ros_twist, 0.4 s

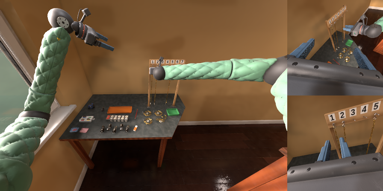R 944 -16 561, 97 11 -19, 12 -99 0, 26. L 771 273 762, 64 -62 -45, -77 -55 -34, 110. Camera 155 11 819, 83 7 -55, 9 -100 0

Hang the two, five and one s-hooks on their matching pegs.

finished: true
